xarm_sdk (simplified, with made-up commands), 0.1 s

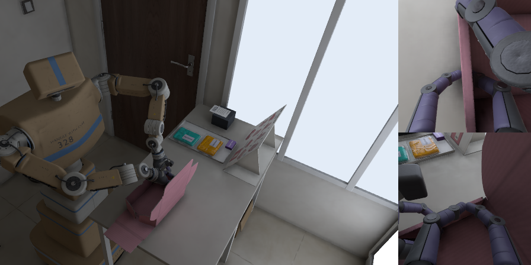R 555 144 92, 41 67 -62, 85 -52 0, 0, tips 0 -5 145, 0 7 146. L 490 158 19, 37 -11 -92, -11 -99 8, 5, tips 0 11 145, 0 -11 145. Base. Camera 1019 -741 1297, -29 69 -66, 88 47 10
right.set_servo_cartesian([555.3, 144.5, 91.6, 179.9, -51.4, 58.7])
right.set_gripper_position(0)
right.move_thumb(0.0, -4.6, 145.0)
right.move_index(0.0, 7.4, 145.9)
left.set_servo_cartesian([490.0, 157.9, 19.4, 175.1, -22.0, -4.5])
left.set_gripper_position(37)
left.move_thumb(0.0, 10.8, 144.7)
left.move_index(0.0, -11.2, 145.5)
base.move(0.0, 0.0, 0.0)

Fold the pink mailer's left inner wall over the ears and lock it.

right.set_servo_cartesian([552.4, 142.3, 70.3, 180.1, -49.8, 58.7])
right.move_thumb(0.0, -0.8, 143.2)
right.move_index(0.0, -1.6, 142.9)
left.set_servo_cartesian([490.5, 158.0, 18.8, 175.0, -21.8, -4.4])
left.set_gripper_position(0)
left.move_thumb(0.0, 9.8, 144.6)
left.move_index(0.0, -10.1, 145.4)
base.move(-0.1, 0.0, 0.0)
